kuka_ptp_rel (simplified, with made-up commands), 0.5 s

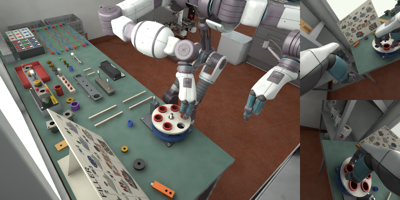R joints 106 -4 -93 102 48 -72 65, 512 386 108, 0 0 -100, 70 72 0, 20, tips 22 30 153, 23 83 155, 9 56 78. L joints 116 120 -86 129 82 -59 17, 416 598 226, 0 0 -100, -100 -9 0, 28, tips 21 -24 153, 22 -92 155, 9 -54 92. Torso joints 468. Base. Camera 1019 753 710, -48 -57 -67, -78 62 3

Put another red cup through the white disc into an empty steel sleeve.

R: PTP_REL {A1 -1.55, A2 0.02, A3 0.64, A4 -0.18, A5 -1.18, A6 -0.71, A7 -0.87}
R: GRIP(4.3)
L: PTP_REL {A1 0.06, A2 -0.02, A3 0.14, A4 -0.05, A5 0.12, A6 -0.08, A7 -0.05}
SET_torso({t1 -1.0})
